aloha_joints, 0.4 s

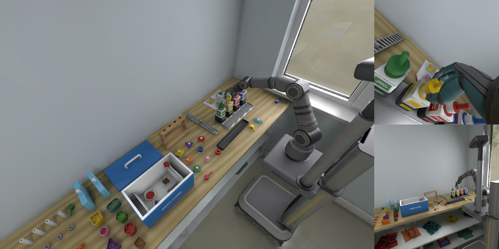R joints 17 29 13 87 -12 28 9, 611 -55 166, 0 0 -100, 99 -13 0, 31, tips 11 17 104, 20 60 105, 5 61 105. Torso joints 582. Base. Camera 30 867 1059, 52 -44 -74, -70 -71 -6
[0.296, 0.503, 0.224, 1.525, -0.211, 0.484, 0.148, 0.39, 0.011, 0.017, 0.104, 0.020, 0.060, 0.105, 0.005, 0.061, 0.105, 0.582, 0.000, 0.000, 0.000]

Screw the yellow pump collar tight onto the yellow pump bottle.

[0.288, 0.503, 0.215, 1.529, -0.218, 0.479, 0.163, 0.41, 0.012, 0.016, 0.104, 0.020, 0.061, 0.105, 0.005, 0.062, 0.105, 0.582, 0.000, 0.000, 0.000]
